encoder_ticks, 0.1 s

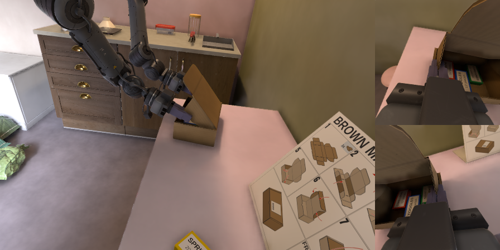R joints -22 9 -65 62 71 12 37, 203 -107 96, 94 -4 -34, -5 -100 -1, 6. L joints -32 6 -43 70 48 26 20, 211 101 96, 94 -3 -34, -2 -100 1, 6. Torso joints 698. Base. Camera 281 -773 474, -10 85 -52, 98 17 10
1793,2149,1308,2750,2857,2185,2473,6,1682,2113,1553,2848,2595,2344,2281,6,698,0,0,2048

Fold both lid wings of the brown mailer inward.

1792,2149,1307,2751,2857,2185,2472,20,1682,2112,1554,2846,2596,2345,2280,0,698,0,0,2048
